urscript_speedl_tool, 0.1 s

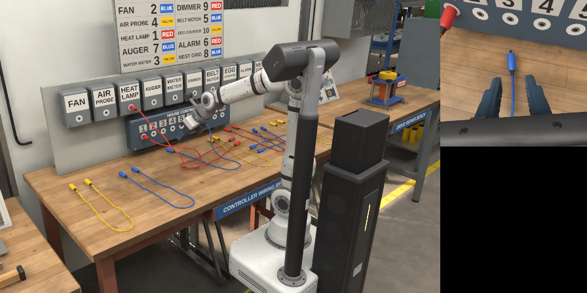R -145 574 1418, -55 76 35, 53 -1 85, 30. Base. Camera 661, 0 40 92, 100 -1 0

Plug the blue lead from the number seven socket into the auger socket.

speedl(in_tool([-0.009, 0.008, 0.082, 0.00, 0.00, 0.00]), a=5)
rq_move(186)
set_base([0.000, 0.000, 0.00])
